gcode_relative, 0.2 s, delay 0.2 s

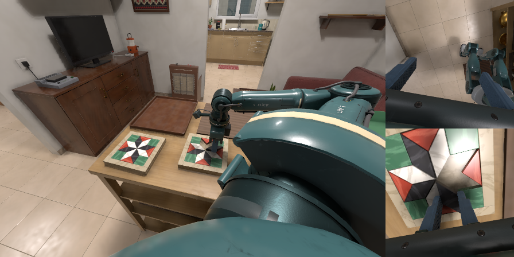R 265 -423 44, 0 1 -100, 46 -89 -1, 28. L 262 402 379, 0 0 -100, 0 -100 0, 110. Base. Head -50 40. Camera 84 -65 468, 49 -59 -64, -77 -64 0

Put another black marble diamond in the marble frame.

T1 G91 G1 X-0.8 Y-0.3 Z-2.2 A0.0 B0.0 C0.0 S18.1
